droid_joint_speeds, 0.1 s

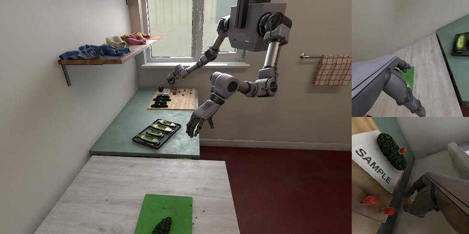R joints -12 43 64 -7 -40 45, 296 -740 70, -29 -41 -87, 81 -59 1, 6, tips 15 31 124, 22 61 126, 5 44 67, -12 41 59, -27 38 54. L joints 23 24 88 24 -74 -1, 592 425 239, 0 0 -100, -100 0 0, 96, tips 15 12 123, 26 -105 124, 5 -106 125, -16 -106 122, -40 -102 103. Torso joints 585. Base. Camera 940 1029 674, -31 -82 -47, -93 37 -3

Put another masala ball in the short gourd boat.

[-0.38, 0.20, 0.69, 0.16, -0.12, -0.12, 1.00, 0.002, 0.018, -0.005, 0.000, -0.010, -0.005, 0.000, 0.000, -0.015, 0.000, 0.000, 0.000, 0.000, 0.000, 0.000, 0.01, -0.01, 0.00, 0.00, 0.00, 0.00, 0.00, 0.000, 0.000, 0.000, 0.000, 0.000, 0.000, 0.000, 0.000, 0.000, 0.000, 0.000, 0.000, 0.000, 0.000, 0.000, 0.000, 0.000, 0.000, 0.00]
